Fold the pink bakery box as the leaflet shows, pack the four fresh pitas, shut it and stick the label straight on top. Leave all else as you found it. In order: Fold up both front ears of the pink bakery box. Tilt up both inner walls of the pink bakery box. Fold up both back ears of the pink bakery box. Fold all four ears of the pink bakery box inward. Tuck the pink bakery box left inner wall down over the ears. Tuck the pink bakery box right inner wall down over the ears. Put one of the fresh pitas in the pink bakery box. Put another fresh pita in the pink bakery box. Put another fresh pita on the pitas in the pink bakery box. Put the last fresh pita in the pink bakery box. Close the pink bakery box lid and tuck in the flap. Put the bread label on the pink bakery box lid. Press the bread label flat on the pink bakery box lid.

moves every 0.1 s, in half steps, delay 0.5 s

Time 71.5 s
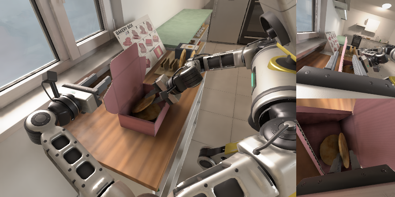C538 R495612386432568528438426527038e555598434 L461566360539500592592498461043e496588271

R511522495479500452500e487484491
R512512496482500459500e487474498
R508460503490500476500e483440515
R509408516496500492500e485406533
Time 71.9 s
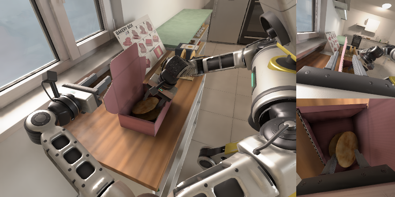C538 R497616385461590517417457535054e553600430 L461566360539500592592499461043e496588271

R524402547e509408559
R539426577498500499503e537424578
R549452598499500497500e566426595
R555466607499500497491e585426596
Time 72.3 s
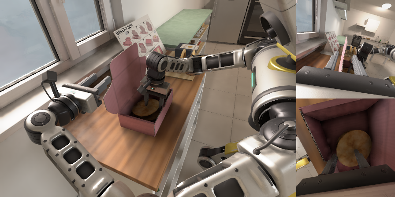C538 R500619384493600503408492539054e550596428 L461566360539500592592499461043e496588271

R559472612499502497500e600428587 Le500500500
R558474611498502496487e606428572
R558472611e609434557
R556472610499500497500e602452542
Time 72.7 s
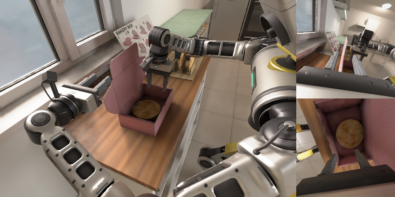C538 R505601396494600502408494539057e552578440 L461566360539500592592498461043e496588271

R556472610499500497500e592474531
R556476610
R556478613499502497500
R555482615501502496503
